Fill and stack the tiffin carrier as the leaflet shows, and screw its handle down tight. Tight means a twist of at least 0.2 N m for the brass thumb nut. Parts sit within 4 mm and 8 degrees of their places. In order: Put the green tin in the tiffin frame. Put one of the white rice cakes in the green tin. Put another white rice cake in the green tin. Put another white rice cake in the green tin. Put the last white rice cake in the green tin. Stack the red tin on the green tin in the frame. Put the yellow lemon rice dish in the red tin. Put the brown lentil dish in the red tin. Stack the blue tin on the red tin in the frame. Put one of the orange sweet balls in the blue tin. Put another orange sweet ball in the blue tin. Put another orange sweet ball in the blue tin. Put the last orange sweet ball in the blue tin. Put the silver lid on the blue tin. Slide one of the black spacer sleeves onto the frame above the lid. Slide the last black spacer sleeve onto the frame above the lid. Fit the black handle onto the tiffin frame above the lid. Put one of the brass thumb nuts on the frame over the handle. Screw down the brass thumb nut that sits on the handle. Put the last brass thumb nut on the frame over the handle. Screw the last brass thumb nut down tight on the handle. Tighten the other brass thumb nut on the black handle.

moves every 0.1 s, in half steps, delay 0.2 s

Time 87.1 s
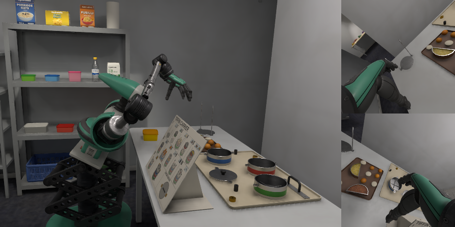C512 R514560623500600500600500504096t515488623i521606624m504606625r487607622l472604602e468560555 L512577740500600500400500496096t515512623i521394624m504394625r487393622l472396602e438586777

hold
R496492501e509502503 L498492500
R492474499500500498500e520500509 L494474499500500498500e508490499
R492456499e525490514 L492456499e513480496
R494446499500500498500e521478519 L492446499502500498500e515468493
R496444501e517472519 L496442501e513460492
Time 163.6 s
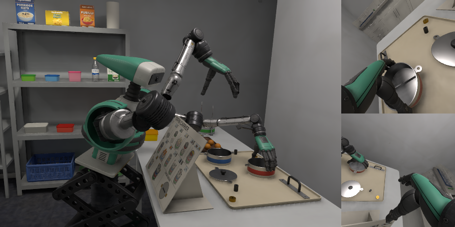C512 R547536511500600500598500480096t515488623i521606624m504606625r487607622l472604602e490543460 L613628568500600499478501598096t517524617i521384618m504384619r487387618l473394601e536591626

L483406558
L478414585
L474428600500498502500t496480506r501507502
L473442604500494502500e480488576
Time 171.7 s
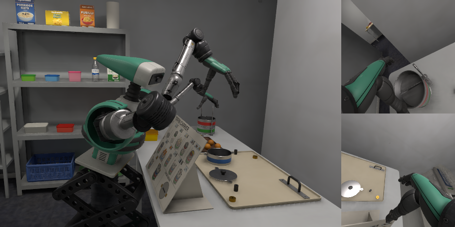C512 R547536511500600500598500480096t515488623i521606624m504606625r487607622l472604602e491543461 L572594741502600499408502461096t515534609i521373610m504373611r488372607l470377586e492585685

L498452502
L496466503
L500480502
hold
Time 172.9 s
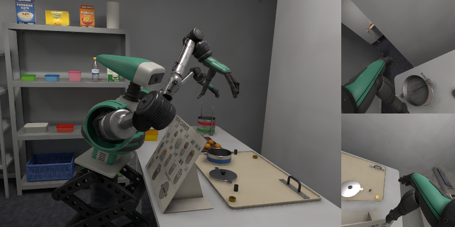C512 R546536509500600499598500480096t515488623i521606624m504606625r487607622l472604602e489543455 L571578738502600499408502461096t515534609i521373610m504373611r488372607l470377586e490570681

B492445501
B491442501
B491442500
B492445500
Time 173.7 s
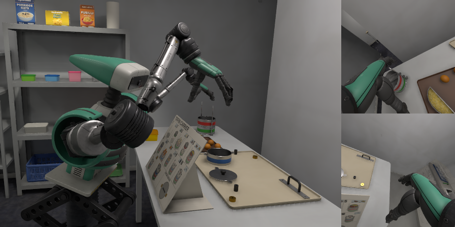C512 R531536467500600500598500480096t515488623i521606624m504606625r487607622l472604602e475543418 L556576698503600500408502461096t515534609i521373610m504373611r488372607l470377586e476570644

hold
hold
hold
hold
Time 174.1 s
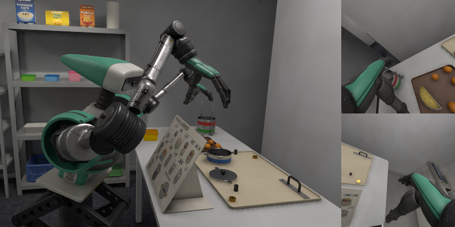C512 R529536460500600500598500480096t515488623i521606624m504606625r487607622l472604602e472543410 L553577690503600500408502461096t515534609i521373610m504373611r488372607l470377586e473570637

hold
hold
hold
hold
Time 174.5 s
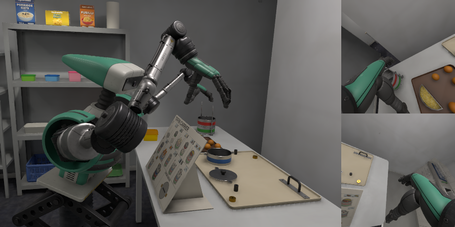C512 R529536460500600500598500480096t515488623i521606624m504606625r487607622l472604602e472543410 L553577690503600500408502461096t515534609i521373610m504373611r488372607l470377586e473570636

hold
hold
Lt500499501i500501501
Lt500495505i501506506m500503503r500509504l500501501
Lt503489509i502510509m501510508r499540508l500517513
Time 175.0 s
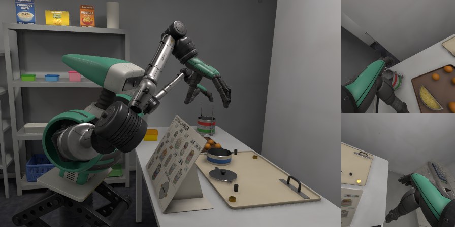C512 R529536460500600500598500480096t515488623i521606624m504606625r487607622l472604602e473543410 L553577691502600499408502461096t515534609i521373610m504373611r488372607l470377586e473570637

Lt500483512i502515511m502512510r501578485l505559516
Lt500484509i501515509m502513509r502571462l509578487
Lt501490505i500511506m501512507r502540454l508558459
Lt500496502r502510472l504523463
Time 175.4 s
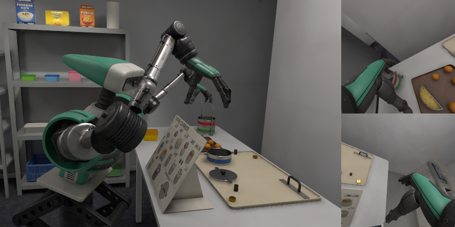C512 R529536460500600500598500480096t515488623i521606624m504606625r487607622l472604602e473543410 L553577691502600499408502461096t516523618i523383619m505381618r487420613l471403603e473570637

Lr501502490l501503484
hold
R498494500 L498494500m500501500r500500499l501500498
R496480501e494482501 L496480501e502486498
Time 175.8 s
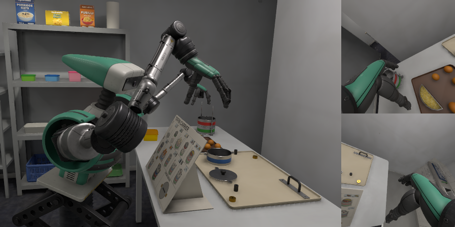C512 R529536460500600500598500480096t515488623i521606624m504606625r487607622l472604602e473543410 L553577691502600499408502461096t516513623i523395625m506393625r490460567l479462564e473570637

R494462501500500498500e488464504 L496464501500500498500l500500498e502470498
R492446501e489456508 L496448501l500500498e507458493
R494446499e496460513 L496446501e514454489
R498456500e498464511 L500456500e509456492
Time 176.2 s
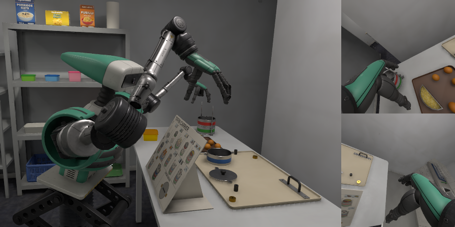C512 R528531461500600500598500480096t515488623i521606624m504606625r487607622l472604602e471539411 L553573691503600499408503461096t516513623i523395625m506394625r490460566l479462562e474567636

R502462500e495466509 L502462500l500499499e503456493
R502462500e493464507 L502462500e501454494
R500460500e493464507 L500458502e501452494
R500466500e495468507 L500466500e501458496
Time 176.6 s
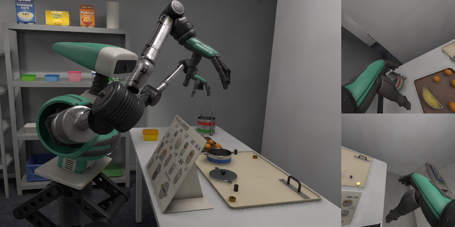C512 R528521461501600500598499480096t515488623i521606624m504606625r487607622l472604602e470531413 L553562691503600499408503461096t515513623i523395625m506394625r490460566l479461560e475557634

R504466499e495470507 L500466500e501458494
R504462499e493464507 L504464499e501452494
R504472497e492468503 L502470500e499454494
R504488497500500502500e494482501 L502484500500500502500e501470496
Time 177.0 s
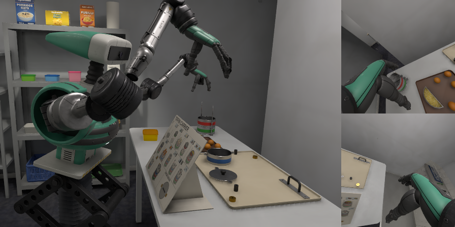C512 R528512461501600500598499480096t515488623i521606624m504606625r487607622l472604602e469521415 L553553691503600499408503461096t515513623i523395625m506394625r490460566l479461560e476545633

L502498500e504490497
R504504499
hold
hold
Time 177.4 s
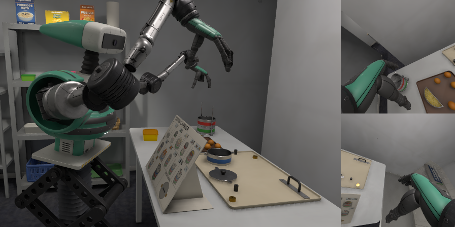C512 R528509460500600500598500480096t515488623i521606624m504606625r487607622l472604602e468519415 L553551691503600499408502461096t515513623i523395625m506394625r490460566l479461560e476541632

hold
B498502498
B492507490
B484514480
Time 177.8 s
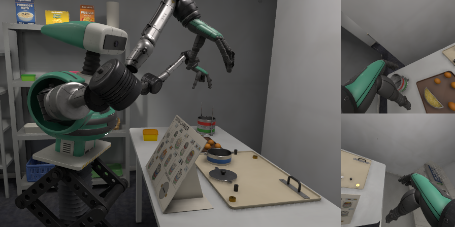C512 R529509460500600500598500480096t515488623i521606624m504606625r487607622l472604602e468519416 L553551691502600499408502461096t515513623i523395625m506394625r490460566l479461560e476541632

B477521471
B472527465
B469530461
B469530461
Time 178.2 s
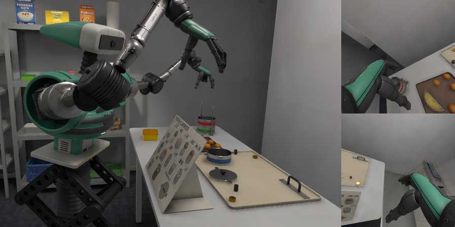C512 R521510460499600500597501475096t515488623i521606624m504606625r487607622l472604602e458519419 L558551689502600500406502466096t515513623i523395625m506394625r490460566l479461560e477541635

B472528463
B476523468
B482517476
B489510487
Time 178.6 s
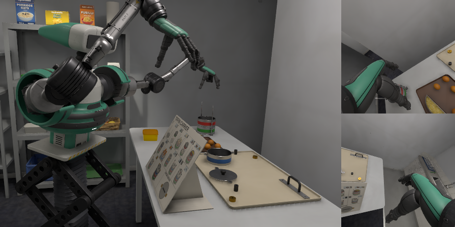C512 R503509465500600500593500464096t515488623i521606624m504606625r487607622l472604602e437519430 L566551688502600499403502477096t515513623i523395625m506394625r490460566l479461560e480541642

hold
hold
hold
hold
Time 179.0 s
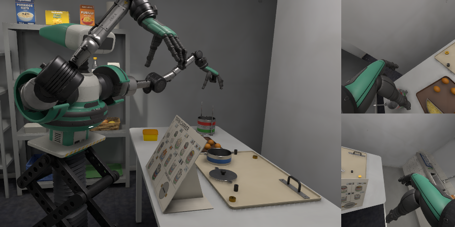C512 R497509466500600500591500460096t515488623i521606624m504606625r487607622l472604602e429519435 L569551686502600499402502482096t515513623i523395625m506394625r490460566l479461560e482541645

hold
hold
hold
hold
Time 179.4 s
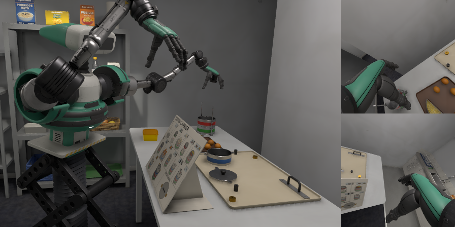C512 R497509466500600500591500460096t515488623i521606624m504606625r487607622l472604602e429519435 L570551686502600499402502482096t515513623i523395625m506394625r490460566l479461560e482541645

L489512496
L480526491500498500500t500495502i501503501m500503500
L478530491500488498500t500490502i501509501m500508500e467556522
L483530493500476498500t499487501i500511500m500512500e479558508
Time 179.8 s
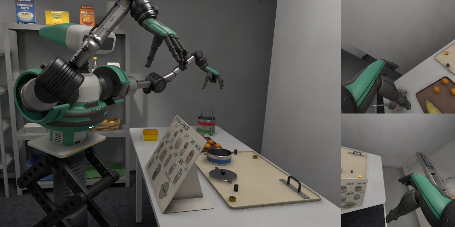C512 R497509466500600500592500460096t515488623i521606624m504606625r487607622l472604602e429519435 L569552685502600499402502482096t515513623i523395625m506394625r490460566l479461560e481543646

L485534494501458496500t500488500i500509499m500512500e486566498
L485536494503442495500t500491499i500509499m500512500
L485538494503436495500t500490500i500512500m500512500
L485540492505436495500t500487500i500513500m500512500
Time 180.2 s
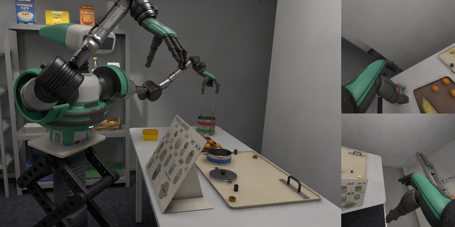C512 R497509466500600500592500460096t515488623i521606624m504606625r487607622l472604602e429519435 L565559684505600500407504464077t515499625i524408625m506406625r490460566l479461560e475556649

L482548491505436495500t500488500i500512500m500512500
L482556489506436497500t500490500i500512500m500512500
L482562489508434499500t500491500i500512500m500512500
L482566487508434499500t500491500i500510500m500511500
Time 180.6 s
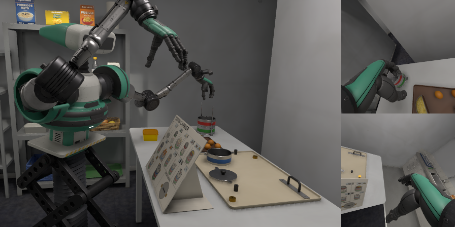C512 R497509466500600500592500460096t515488623i521606624m504606625r487607622l472604602e429519435 L561568684508600506434509426047t515484625i524423625m506421625r490460566l479461560e472569646

L480568487508436499500t500491500i500505500m500505500
L482566487508436501500t500496500i500503500m500504500
L484562489509436503500t500496500
L486558490509436503500t500495498i500504499m500504498r500500499l500500499
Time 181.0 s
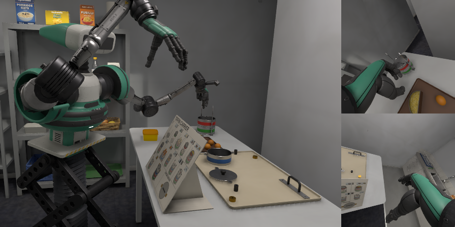C512 R497509466500600500592500460096t515488623i521606624m504606625r487607622l472604602e429519435 L556583682505599515481515403022t515472625i524436625m506435625r490460566l479461560e473577640

L488552490507436503500t500498500i500501500m500501500l500501500
L488548492507436503500i500499500m500499500
L489546494507440503500
L489546494507450503500
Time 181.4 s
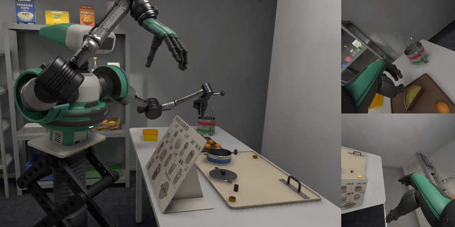C512 R497509466500600500592500460096t515488623i521606624m504606625r487607622l472604602e429519435 L553594680496598519522520404015t515468624i524439625m506438624r490460566l479461559e479576634

L487556492505470503500r500500501l500499500
L485566492
L485570496
L489566498
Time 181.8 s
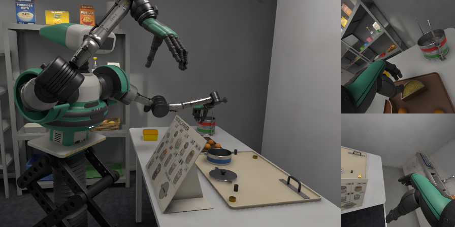C512 R497509466500600500592500460096t515488623i521606624m504606625r487607622l472604602e429519435 L550607678486597521554525419018t515470625i524437625m506436625r490460566l478461560e487574625

L493554497
L498538498
L498522500
L500506500
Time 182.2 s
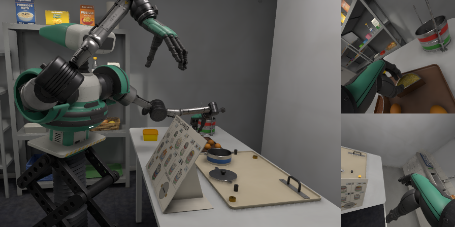C512 R497509466500600500592500460096t515488623i521606624m504606625r487607622l472604602e429519435 L548619678486597520553525419018t515470625i524437625m506436625r490460566l478461560e485577624

hold
L500498500
hold
hold
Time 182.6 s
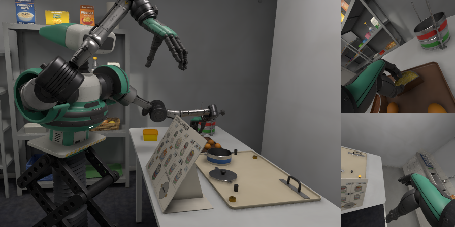C512 R497509466500600500592500460096t515488623i521606624m504606625r487607622l472604602e429519435 L548622677486597520553525419018t515470625i524437625m506436625r490460566l478461560e486578624

hold
L500500502
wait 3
L498516500
L498532498
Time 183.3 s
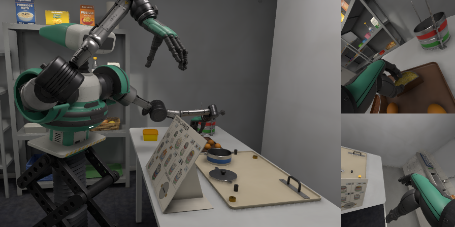C512 R497509466500600500592500460096t515488623i521606624m504606625r487607622l472604602e429519435 L548622678486597520553525419018t515470625i524437625m506436625r490460566l478461560e486577624

L500534498
L500524500t500496500i500502500m500502500
L500516500t500494500i500504500m500504500
L500510500t500494500i500504500m500504500
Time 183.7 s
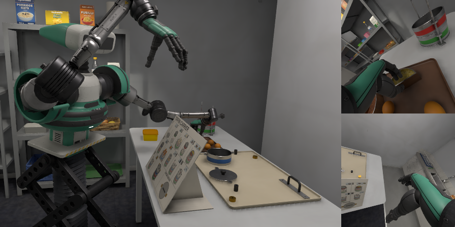C512 R497509466500600500592500460096t515488623i521606624m504606625r487607622l472604602e429519435 L548628678486597520553525419017t515469625i524437625m506437625r490460566l478461560e486578622

Lt500495500i500505500m500505500
Lt500495500i500505500m500505500
Lt500495500i500505500m500505500
Lt500495500i500505500m500505500
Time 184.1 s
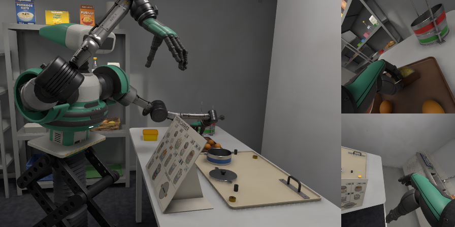C512 R497509466500600500592500460096t515488623i521606624m504606625r487607622l472604602e429519435 L548630678486597520553525419004t515462625i524443625m506443625r490460566l478461560e487577622

Lt500499499m500501500
Lt500492497i499503498m500503498r500500499l501500499
Lt501485494i498505497m499505496r500500497l501500497
Lt502480492i498507496m499507496
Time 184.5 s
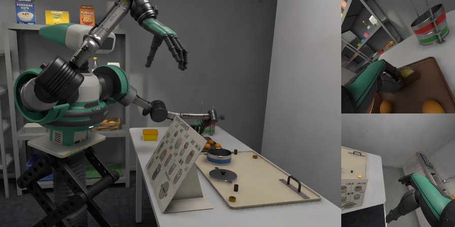C512 R497509466500600500592500460096t515488623i521606624m504606625r487607622l472604602e429519435 L548629678486597520553525419001t515461625i524446626m506445626r490460566l478461560e487578622

Lt502482493r500500497l501500497
Li498508497r500500497
Lm500508496r500500497l500500498
Lr500500497l500500498
hold
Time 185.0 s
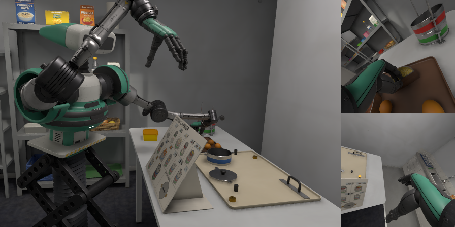C512 R497509466500600500592500460096t515488623i521606624m504606625r487607622l472604602e429519435 L548630678486597520553524419000t515458624i524445625m506445625r490460562l479461556e487578622

L500494500r500499497l500499498
L500470500
L498444500
L499426506r499499498l500499498
L498422514
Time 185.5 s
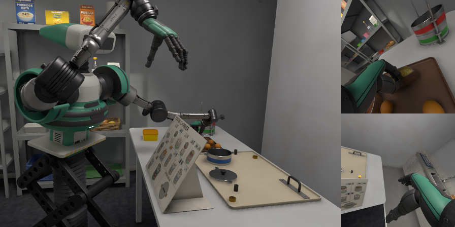C512 R497509466500600500592500460096t515488623i521606624m504606625r487607622l472604602e429519435 L548626678487597520553524419000t515458624i523445625m507445625r490459558l479460553e485578623

L499428516500506500500
L499440516500514500500r500498499
L499448516500530500500e462512541
L499450516500546500500
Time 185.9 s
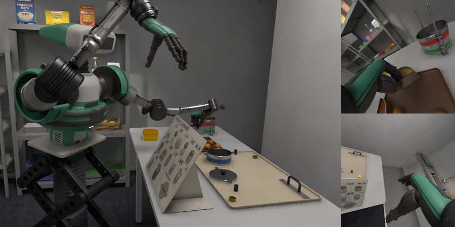C512 R497509466500600500592500460096t515488623i521606624m504606625r487607622l472604602e429519435 L548612680487597521552524418000t515458624i523445625m507445625r490459556l478459551e485576627

L497450517500554500500
L497446519500556500500
L498440523500558500500
L498438525500558500500
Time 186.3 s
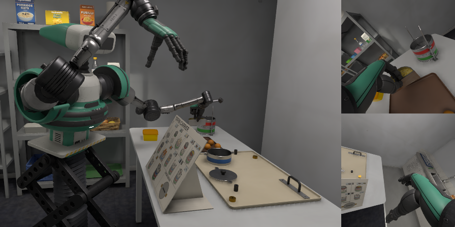C512 R497509466500600500592500460096t515488623i521606624m504606625r487607622l472604602e429519435 L548602684494597523526524406000t515458624i523445625m507445625r490457556l478459551e474580636

L496434525500556500500
L496434527500556500500
L498438527500556500500
L498444525500556500500
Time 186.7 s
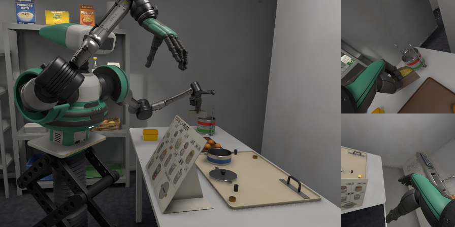C512 R497509466500600500592500460096t515488623i521606624m504606625r487607622l472604602e429519435 L547589689504597523485524404000t515458624i523445625m507445625r490457556l478459551e463580645

L496450523500556498500
L495456521502556498500e478496514
L497464519502556500500
L499468516500552500500
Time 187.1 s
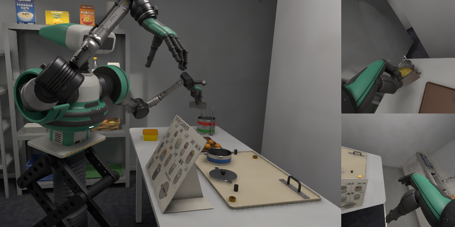C512 R497509466500600500592500460096t515488623i521606624m504606625r487607622l472604602e429519435 L547576695515597519443524421000t515458624i523445625m507445625r490457556l478459551e456580649

L499468516500534498500
L499466518500516498500
L499476518500506500500
L499488516
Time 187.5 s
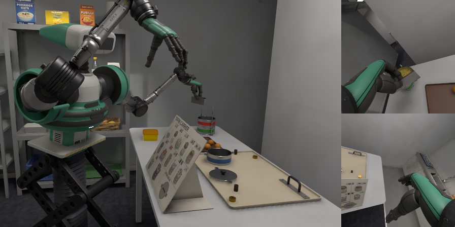C512 R497509466500600500592500460096t515488623i521606624m504606625r487607622l472604602e429519435 L547569698520597514422524442000t515458624i523445625m507445625r490457556l478459551e456577651

L498496512
hold
hold
L500498498
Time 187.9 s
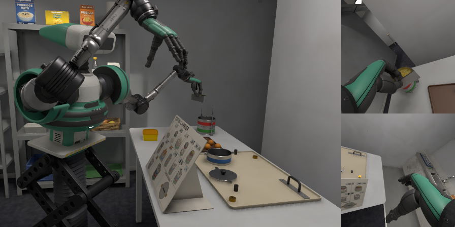C512 R497509466500600500592500460096t515488623i521606624m504606625r487607622l472604602e429519435 L547566702520597513421524444000t515458624i523445625m507445625r490457556l478459551e457574652

hold
hold
B499501499
B496505498
